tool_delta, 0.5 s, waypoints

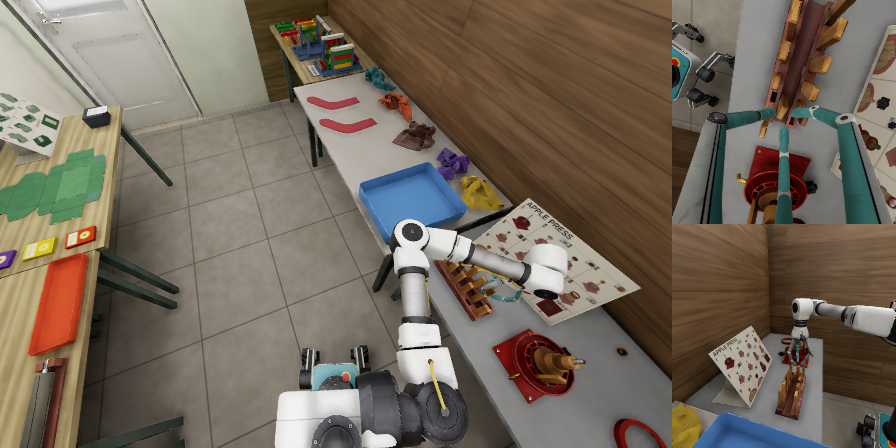R 569 900 253, 0 100 0, 99 0 15, 28, tips 0 -21 199, 17 10 199, -17 10 199. Base. Camera 1047, 0 85 52, 100 0 0

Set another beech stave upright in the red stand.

R500501538500500500501t500500500i500500500m500500500
